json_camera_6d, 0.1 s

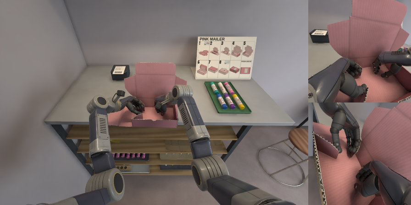R 36 54 773, -1 73 68, -59 -55 59, 13, tips 15 33 124, 21 61 126, 4 60 126, -13 60 122, -27 62 110. L -73 40 741, 71 54 46, -4 67 -74, 38, tips 15 -22 124, 20 -74 125, 4 -76 125, -12 -79 122, -28 -80 110. Base. Head 0 42. Camera 1427, 0 -74 -67
{"right": {"position": [0.036, 0.054, 0.773], "rotation": [-0.809, 0.396, -0.436, -0.588, -0.553, 0.589], "gripper": 0.013, "thumb": [0.015, 0.033, 0.124], "index": [0.021, 0.061, 0.126], "middle": [0.004, 0.060, 0.126], "ring": [-0.013, 0.060, 0.122], "little": [-0.027, 0.062, 0.110]}, "left": {"position": [-0.073, 0.040, 0.741], "rotation": [0.706, -0.507, -0.494, -0.035, 0.672, -0.740], "gripper": 0.038, "thumb": [0.015, -0.022, 0.124], "index": [0.020, -0.074, 0.125], "middle": [0.004, -0.076, 0.125], "ring": [-0.012, -0.079, 0.122], "little": [-0.028, -0.080, 0.110]}, "base": [0.000, 0.000, 0.000], "head": [0.002, 0.734]}

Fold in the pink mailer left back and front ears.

{"right": {"position": [0.038, 0.064, 0.778], "rotation": [-0.809, 0.395, -0.436, -0.588, -0.543, 0.599], "gripper": 0.023, "thumb": [0.013, 0.023, 0.126], "index": [0.021, 0.061, 0.126], "middle": [0.003, 0.059, 0.126], "ring": [-0.013, 0.060, 0.122], "little": [-0.027, 0.062, 0.110]}, "left": {"position": [-0.076, 0.039, 0.742], "rotation": [0.707, -0.511, -0.489, -0.027, 0.671, -0.741], "gripper": 0.042, "thumb": [0.015, -0.019, 0.124], "index": [0.020, -0.075, 0.125], "middle": [0.004, -0.076, 0.125], "ring": [-0.012, -0.079, 0.122], "little": [-0.028, -0.080, 0.110]}, "base": [0.000, 0.000, 0.000], "head": [0.003, 0.736]}
